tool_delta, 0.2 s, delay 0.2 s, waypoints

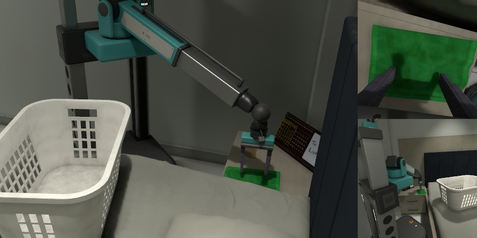R 325 940 1351, 0 100 0, -98 0 21, 90. Camera 1457, 0 46 89, 100 -1 0

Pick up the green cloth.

R503503524
